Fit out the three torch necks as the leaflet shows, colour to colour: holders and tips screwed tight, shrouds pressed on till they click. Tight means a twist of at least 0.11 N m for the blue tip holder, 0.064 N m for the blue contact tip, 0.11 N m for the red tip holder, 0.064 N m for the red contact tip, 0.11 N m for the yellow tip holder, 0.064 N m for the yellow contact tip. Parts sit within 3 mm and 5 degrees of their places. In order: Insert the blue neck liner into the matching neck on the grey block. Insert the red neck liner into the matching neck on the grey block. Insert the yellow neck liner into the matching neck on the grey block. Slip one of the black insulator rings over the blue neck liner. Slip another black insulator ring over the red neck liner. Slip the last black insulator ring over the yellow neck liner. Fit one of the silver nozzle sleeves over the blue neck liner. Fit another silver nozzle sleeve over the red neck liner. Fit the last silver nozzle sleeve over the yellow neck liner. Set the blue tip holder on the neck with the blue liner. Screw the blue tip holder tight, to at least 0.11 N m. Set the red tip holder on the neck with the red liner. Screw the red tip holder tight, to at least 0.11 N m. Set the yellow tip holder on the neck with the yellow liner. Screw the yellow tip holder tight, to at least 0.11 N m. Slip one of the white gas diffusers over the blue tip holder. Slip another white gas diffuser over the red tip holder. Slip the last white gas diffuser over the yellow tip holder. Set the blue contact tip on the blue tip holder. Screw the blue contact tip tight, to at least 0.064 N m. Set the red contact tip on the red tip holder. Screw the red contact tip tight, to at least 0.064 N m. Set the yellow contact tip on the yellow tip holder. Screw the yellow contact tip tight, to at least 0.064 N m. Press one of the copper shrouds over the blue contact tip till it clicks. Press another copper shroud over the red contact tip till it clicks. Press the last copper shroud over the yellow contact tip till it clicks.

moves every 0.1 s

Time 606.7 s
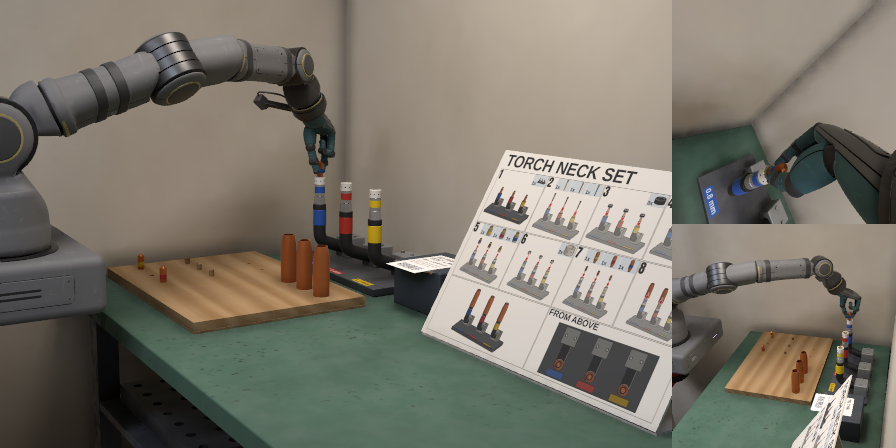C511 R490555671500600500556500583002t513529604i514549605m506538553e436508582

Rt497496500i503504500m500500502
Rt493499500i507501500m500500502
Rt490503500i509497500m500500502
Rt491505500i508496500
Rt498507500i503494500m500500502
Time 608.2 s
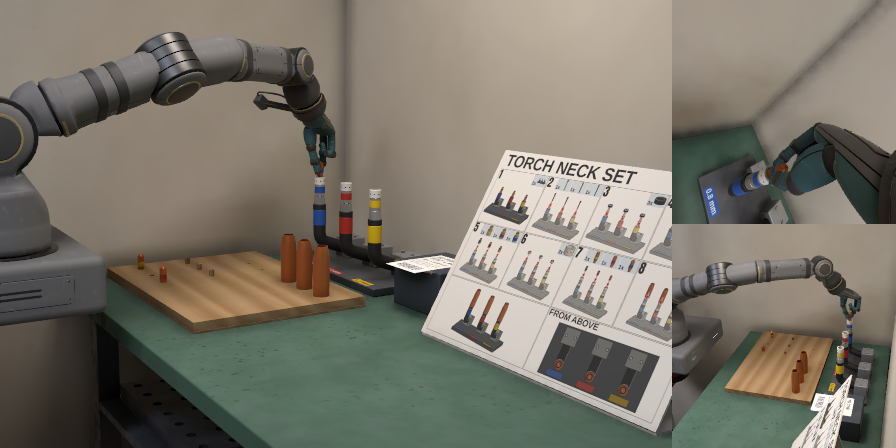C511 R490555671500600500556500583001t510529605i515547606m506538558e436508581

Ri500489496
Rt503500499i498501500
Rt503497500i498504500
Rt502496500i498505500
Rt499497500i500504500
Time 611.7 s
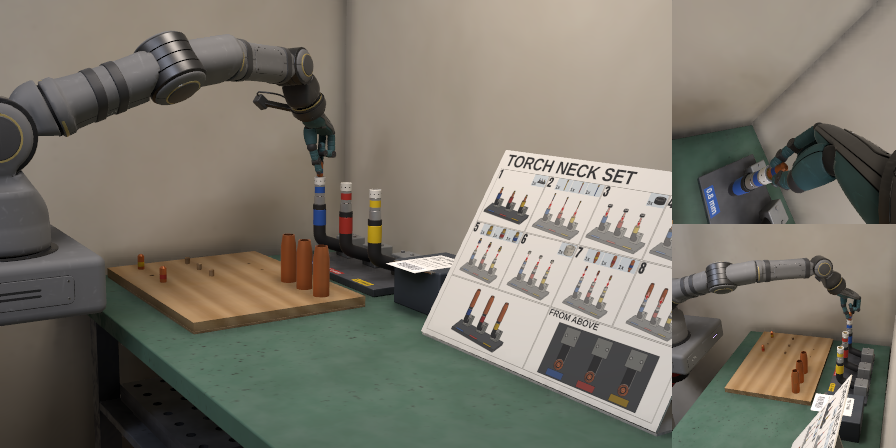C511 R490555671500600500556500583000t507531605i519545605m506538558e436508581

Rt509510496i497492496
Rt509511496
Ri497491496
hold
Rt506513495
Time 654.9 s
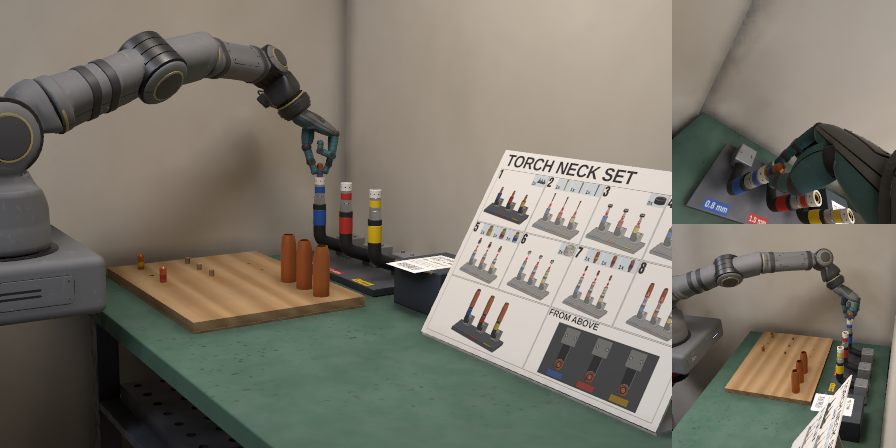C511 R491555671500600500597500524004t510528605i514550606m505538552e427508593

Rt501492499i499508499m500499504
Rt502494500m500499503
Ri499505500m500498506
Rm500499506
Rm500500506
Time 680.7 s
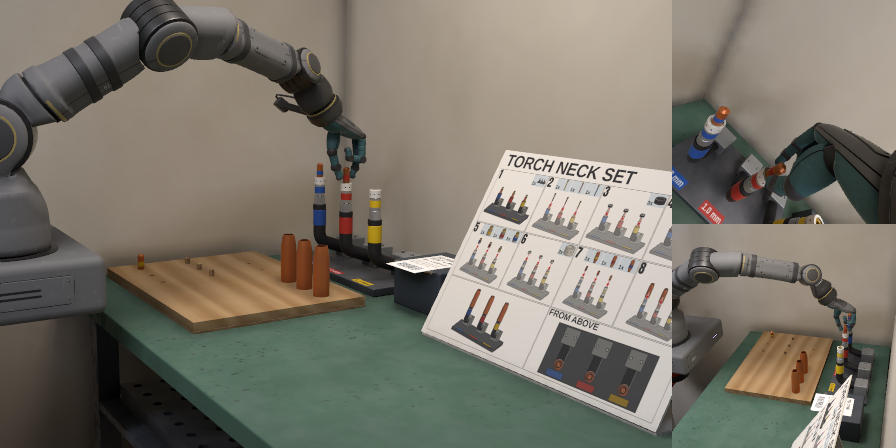C511 R503555651502600506584495553008t513524604i514552606m506538558e435496570

Rt490505500i508495500
Rt496507499i503493499
Rt504510499i498490498
Rt509512498i494488496
Rt511508499i495491497
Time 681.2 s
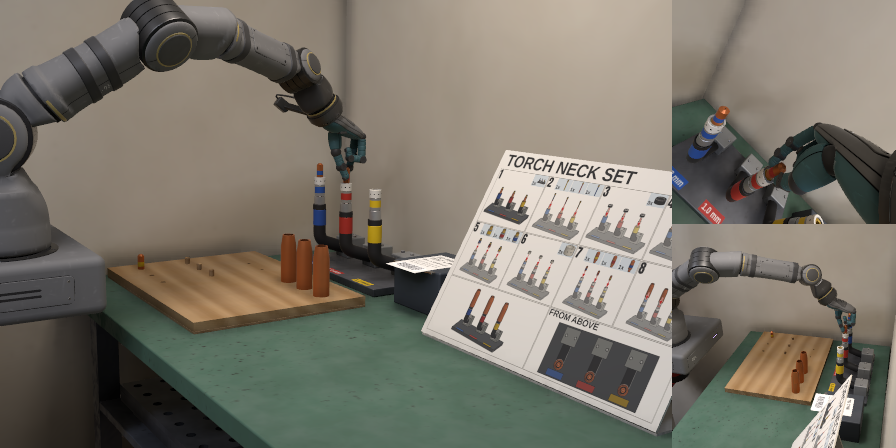C511 R503555651502600506584495553000t505532604i522543605m506538558e435496570

hold
Rt510507498i497493497
Ri497492496
Rt509509497i497491496
Rt509510496
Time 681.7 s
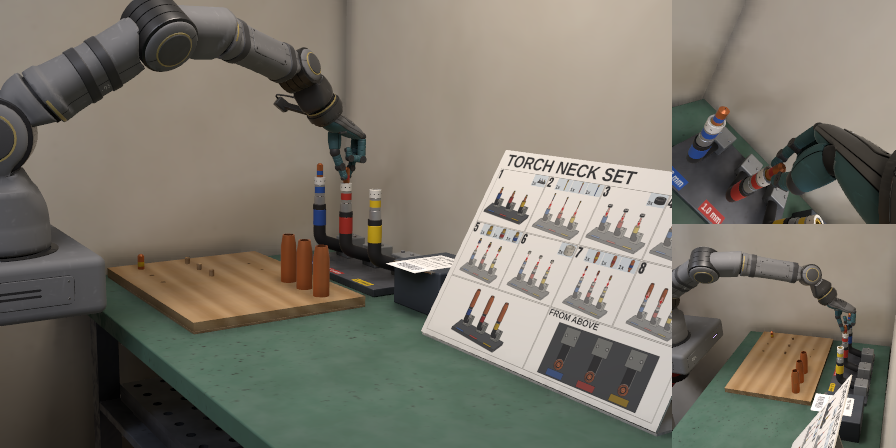C511 R503554651502600506584495553000t508530605i518546606m506538558e435496570

Rt509511496
Ri498489495
Rt508512496
Rt504499500i497501500
R500500499t503497500i499503500
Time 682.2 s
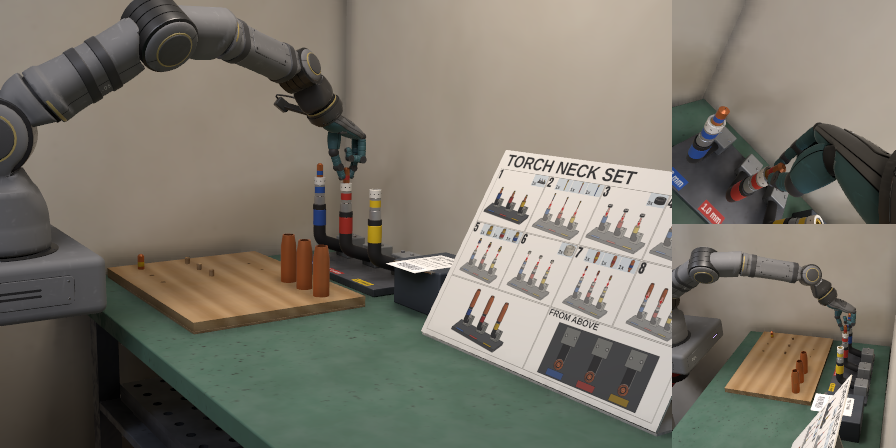C511 R503555651502600506584495553002t512528605i513547605m506538558e435496570

Rt502496500i500505500
Rt500497499i501504499
Rt495498500i505502500
Rt491502500i509498500
Rt489504500i509495500
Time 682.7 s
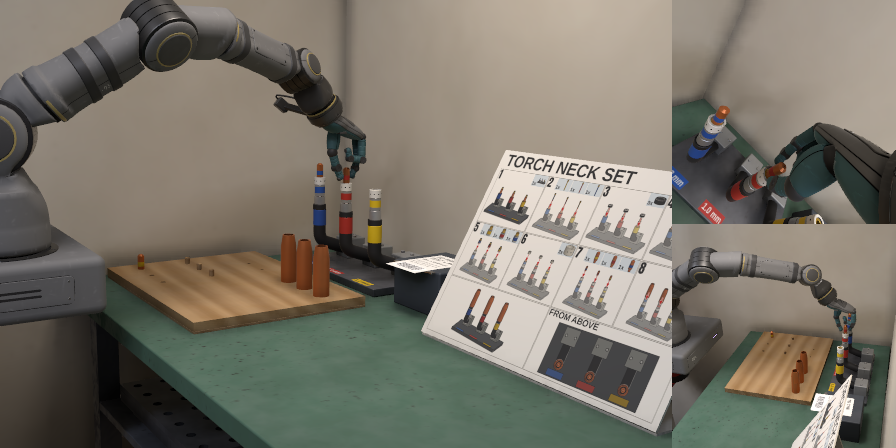C511 R503555651502600506584495553008t509524604i518552605m506538558e435496570

Rt494506500i506494500
Rt501508499i500492499
Rt507511498i495489497
Rt510512498i494488496
Rt510507499i496492497
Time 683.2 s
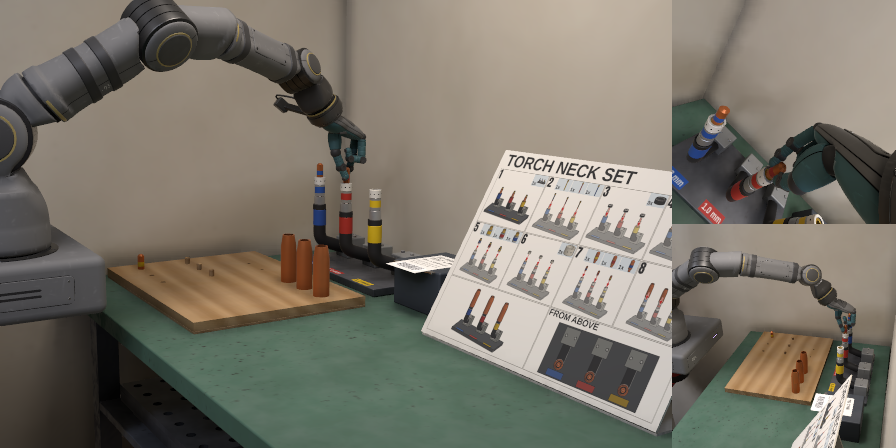C511 R503555651502600506584495553000t505531604i521544605m506538558e435496570

hold
Rt510507498i497492496
Rt509508497i496491496
Rt509509496i496491495
Rt509510496
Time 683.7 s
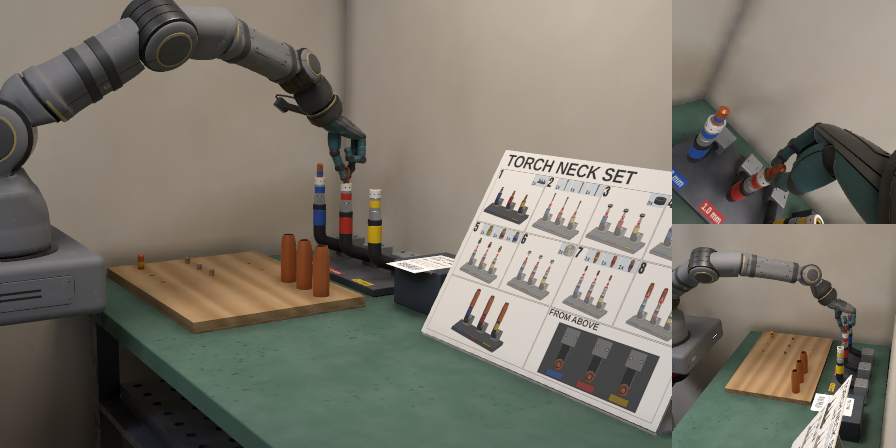C511 R503555651502600506584495553000t508530604i518546606m506538558e435496570

Rt509511496i498489495
Rt508512496
hold
Rt502499500i499502500
Rt501496500i500505500
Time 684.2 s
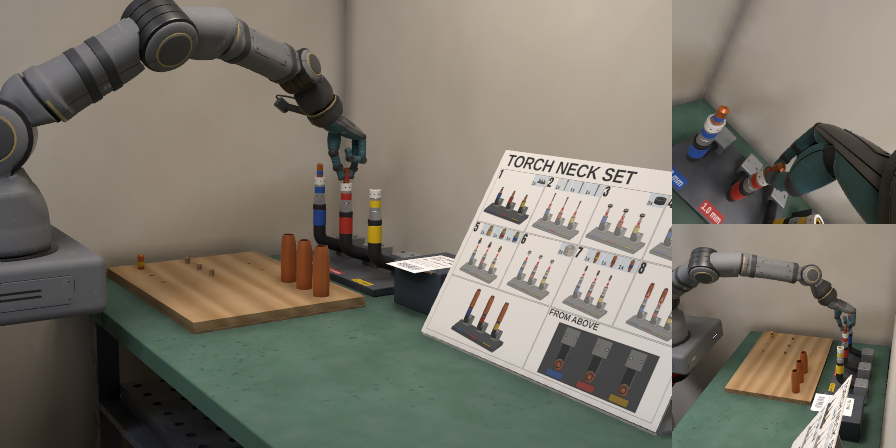C511 R503555651502600506584495553002t514528604i513548605m506538558e435496570

Rt500495500
Rt496497500i503503500
Rt492500500i507500500
Rt489504500i510496500
Rt492506500i508494500
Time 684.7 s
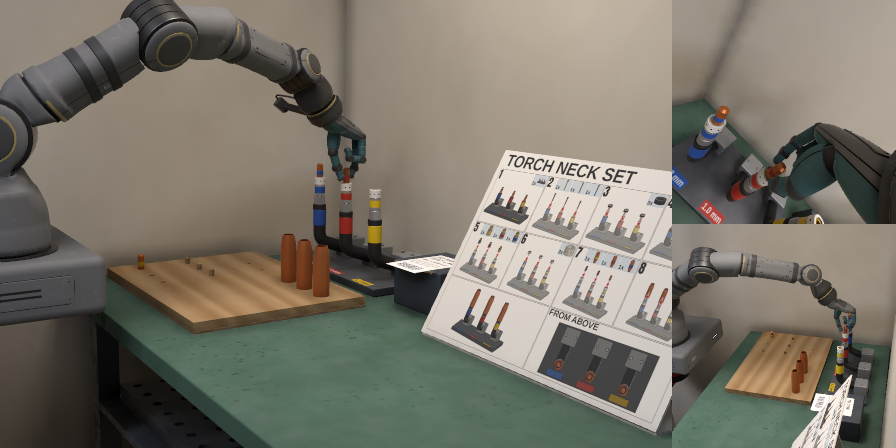C511 R503555651502600506584495553007t507525605i520551605m506538558e435496570

Rt498507499i503493499
Rt505510498i496490497
Rt509512498i494488496
Rt510507499i495491497
Ri497492498
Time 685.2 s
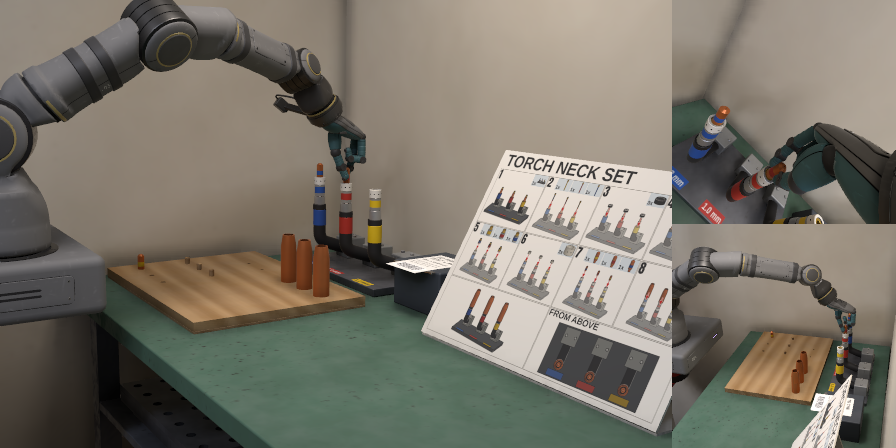C511 R503555651502600506584495553000t506531604i520544605m506538558e435496570

Rt510507498i497492497
Rt509508497
Rt509509497i496491495
Rt509510496
Rt509511496i497490495
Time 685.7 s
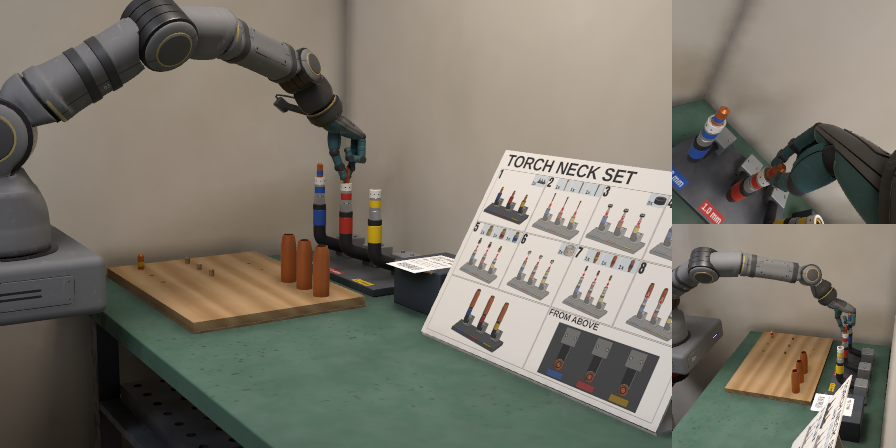C511 R503555651502600506584495553000t509529604i517546605m506538558e435496570

hold
hold
Rt503499500i498501500
Rt502496500i498504500
Rt502495500i498505500
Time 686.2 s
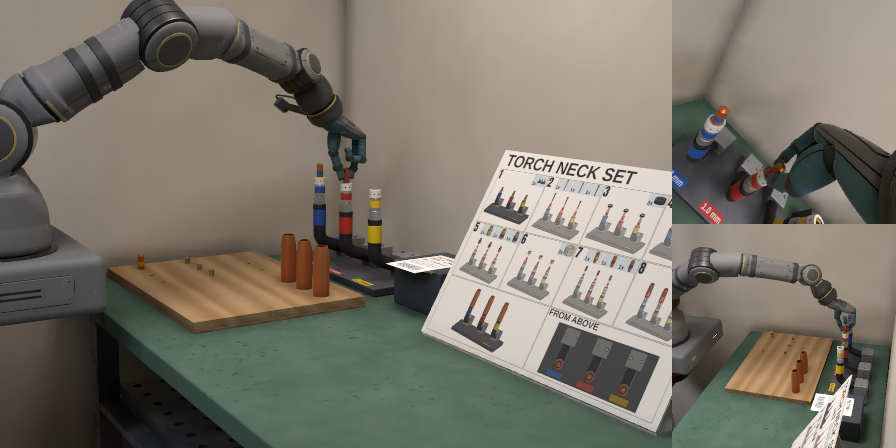C511 R503555651502600506584495553004t513527605i514549606m506538558e435496570

Rt499497500i501503500
Rt494499500i506501500
Rt490503500i509497500
Rt490505500i509495500
Rt495507499i505494499
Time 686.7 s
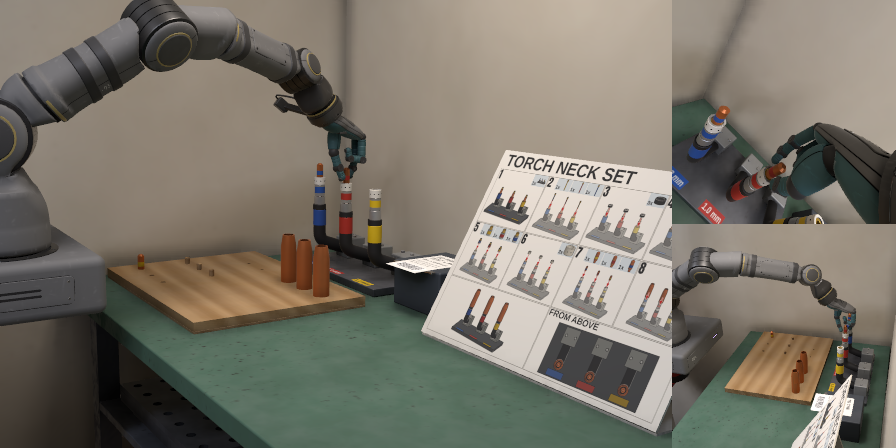C511 R503555651502600506584495553005t505526605i522549606m506538558e435496570

Rt503509499i499492498
Rt508511498i494488496
Rt509511498i494488496
R500500500t510507499i496492498
Ri497493497
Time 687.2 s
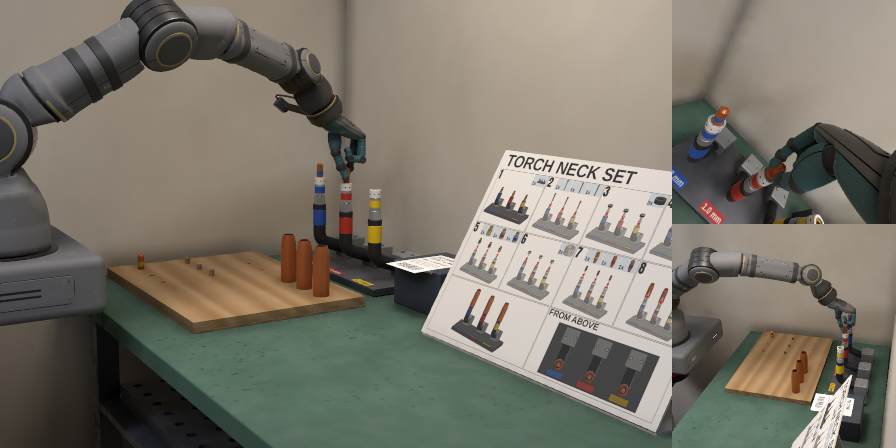C511 R503555651502600506584495553000t505532604i520544605m506538558e435496570

Rt510507498i497492496
Rt510509497
Rt510510496i497491495
Ri497490495
Rt509511496
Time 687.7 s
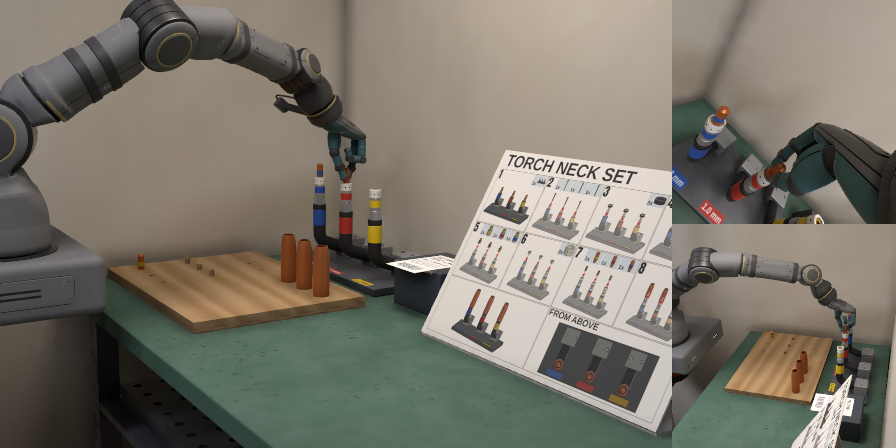C511 R503555651502600506584495553000t509529604i517546605m506538558e435496570

hold
hold
Rt504498500i498503500
Rt504495500i498505500
Rt502495500
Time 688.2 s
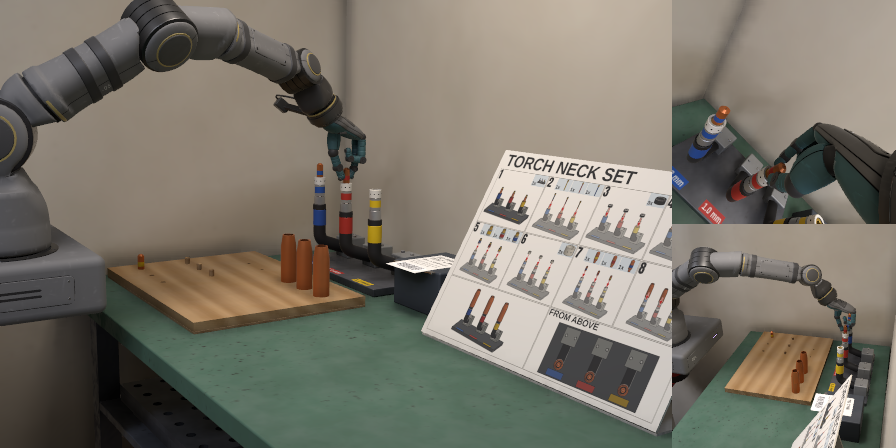C511 R503555651502600506584495553004t513527604i514549605m506538558e435496570

Rt496497500i503502500
Rt491501500i508499500
Rt489504500i510496500
Rt493506500i507495500
Rt499508499i501493499
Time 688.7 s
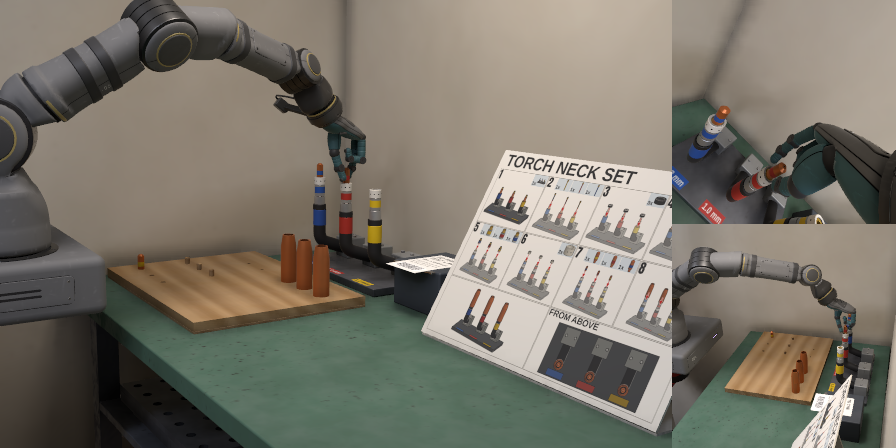C511 R503555651502600506584495553004t503527605i523549605m506538558e435496570

Rt507511498i496489497
Rt510512498i494487496
Rt510507499i495492497
hold
Rt510507498
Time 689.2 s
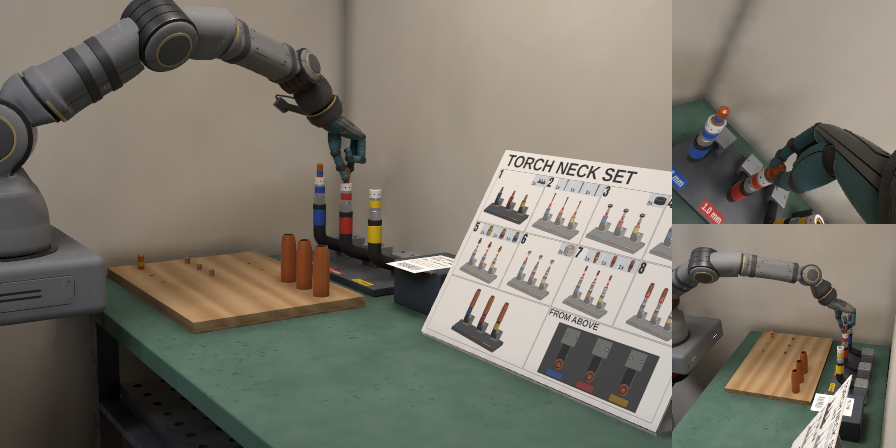C511 R503555651502600506584495553000t506531605i519545605m506538558e435496570

Rt510509497
Ri498491496
Rt509511496
Ri497490495
Ri498489495
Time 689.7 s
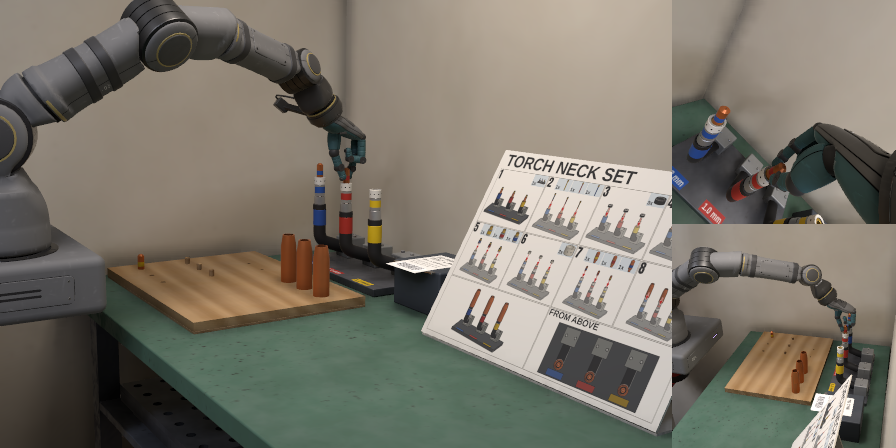C511 R503555651502600506584495553001t510529605i516547606m506538558e435496570

hold
Rt503499499i500501500
Rt502496499i500504500
Rt501495500i500505500
Rt497497500i502503500
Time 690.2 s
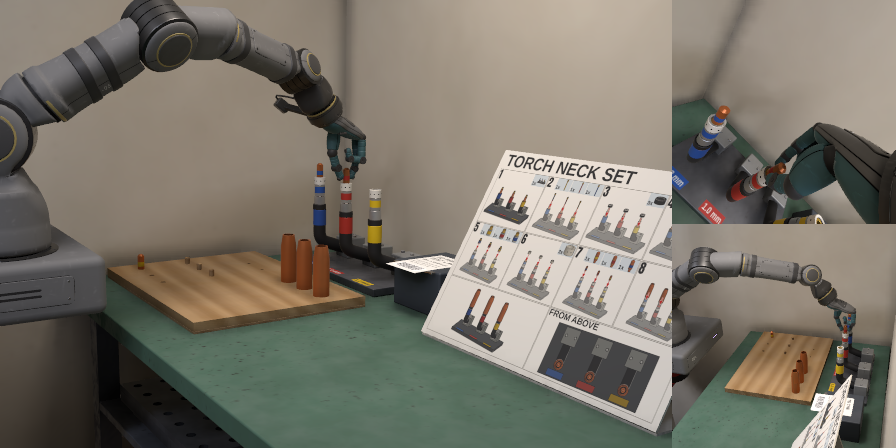C511 R503555651502600506584495553006t514525604i514550605m506538558e435496570

Rt492500500i506500500
Rt489503500i509497500
Rt491505500i509495500
Rt497507499i504494499
Rt504510499i498491498
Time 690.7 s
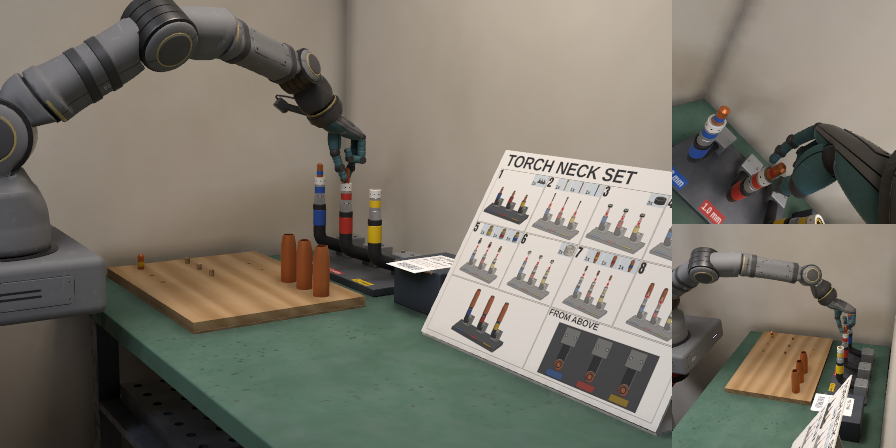C511 R503555651502600506584495553002t503528604i524547605m506538558e435496570

Rt509512498i494488496
Rt511508499i495491497
hold
hold
Rt509508497i496492496
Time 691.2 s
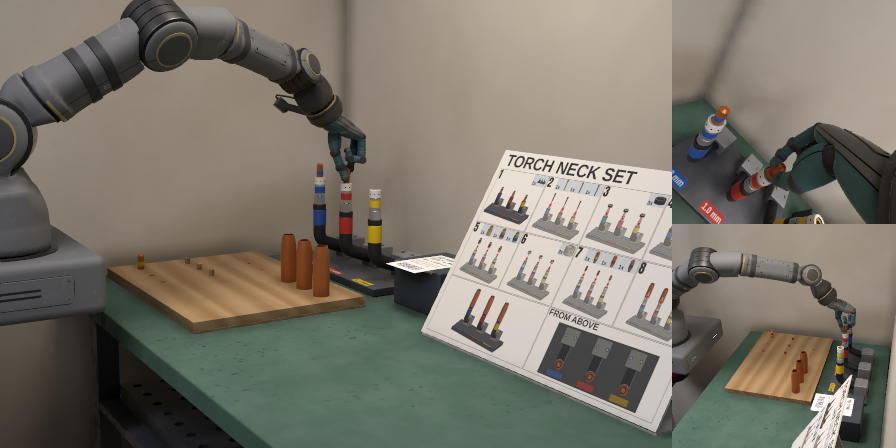C511 R503555651502600506584495553000t507531605i520544605m506538558e435496570

Rt509509497i496491496
Rt509510496
hold
Rt508512496i499489496
hold
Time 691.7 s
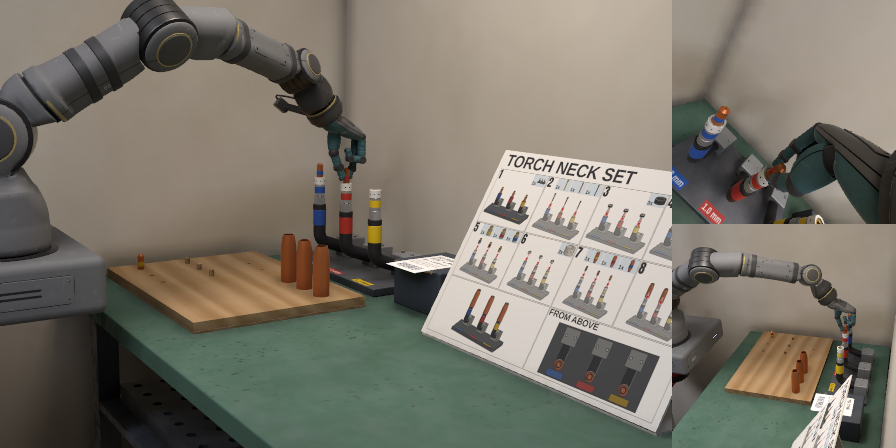C511 R503555651502600506584495553001t510528604i516546606m506538558e435496570

Rt503500500i498501500
Rt502497499i499503499
Rt501495499i499505499
Rt500496499i501503499
Rt495498500i505502500
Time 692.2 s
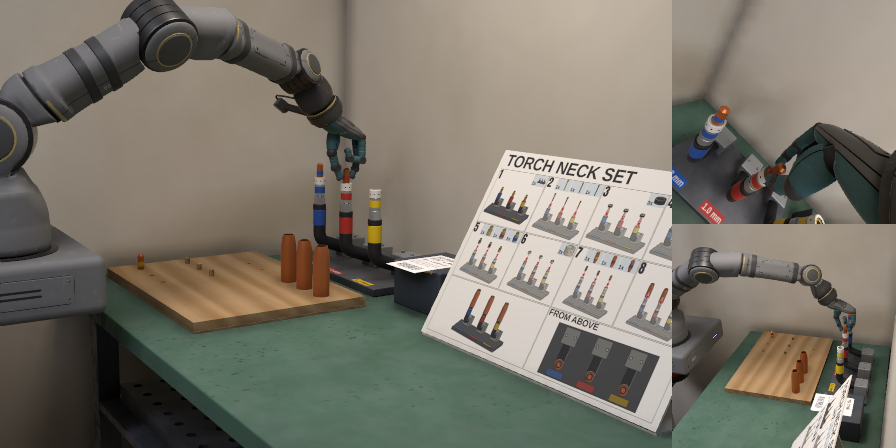C511 R503555651502600506584495553006t514525604i513550605m506538558e435496570

Rt491502500i509498500
Rt489505500i509496500
Rt494507500i506494500
Rt501509500i500492499
Rt507511499i495489497
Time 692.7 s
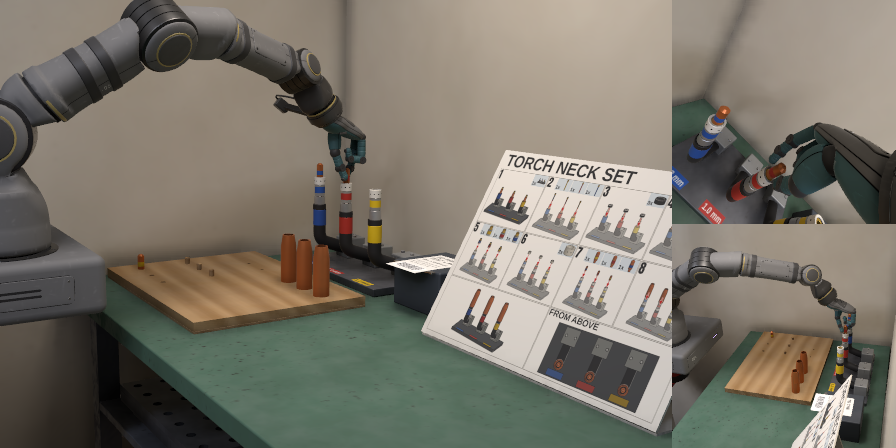C511 R503555651502600506584495553000t504530604i523546605m506538558e435496570

Rt510511498i494488496
Rt510507499i496492498
Rt510507498i497493497
hold
Rt509508497i496491496
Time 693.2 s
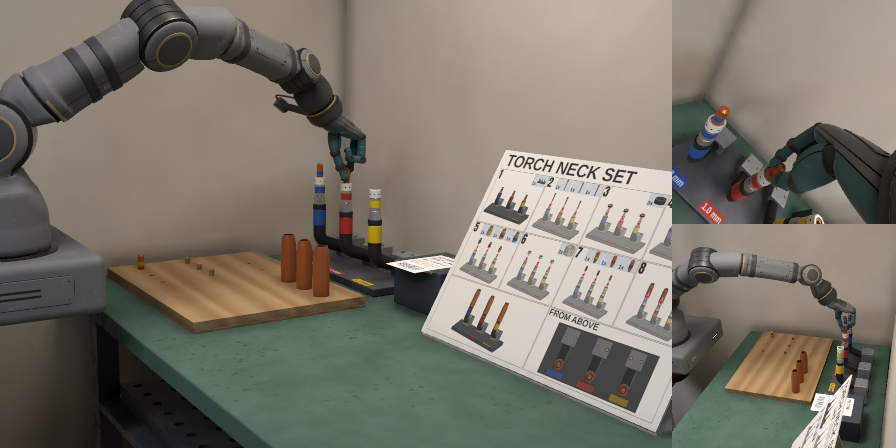C511 R503555651502600506584495553000t507530605i520544605m506538558e435496570

Rt509510497i496491496
Rt509511496
hold
hold
hold
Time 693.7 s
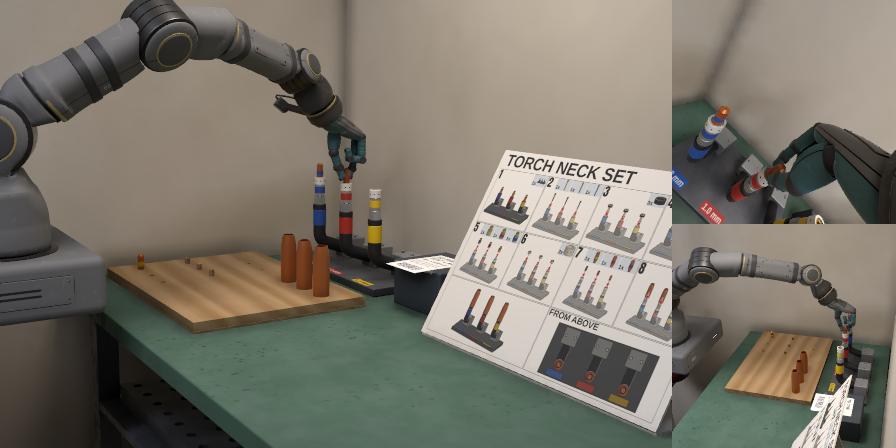C511 R503555651502600506584495553001t511528605i515547606m506538558e435496570

Rt503499499i498502499
Rt502496499i497505499
Rt501495500i498505500
R500500499t497497500i503503500
Rt492500500i507500500
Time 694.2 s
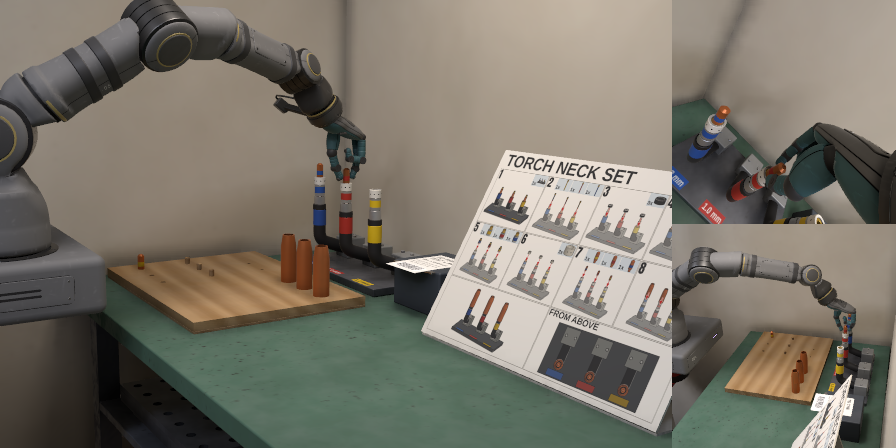C511 R503555651502600506584495553008t513524604i514552605m506538558e435496570

Rt490504500i510496500
Rt492506500i508495500
Rt498507499i503493499
Rt505510499i497490498
Rt509512498i494488496
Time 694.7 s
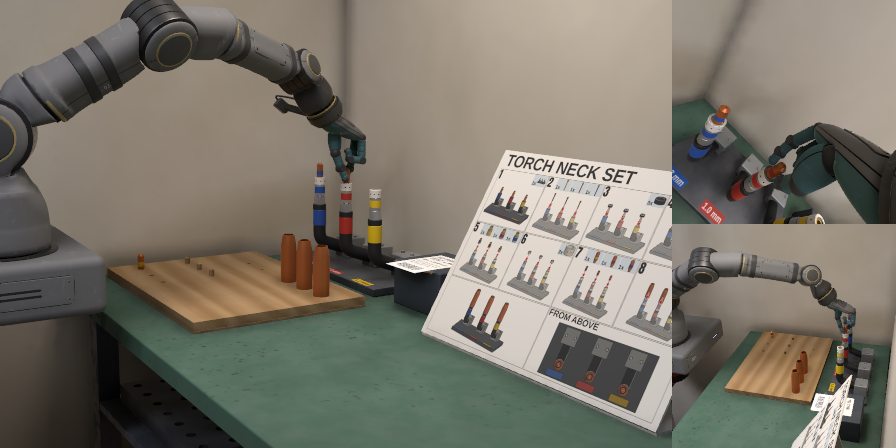C511 R503555651502600506584495553000t505531604i523545605m506538558e435496570

Rt510507499i495491497
hold
Rt510507498
Ri496491496
Rt509509497
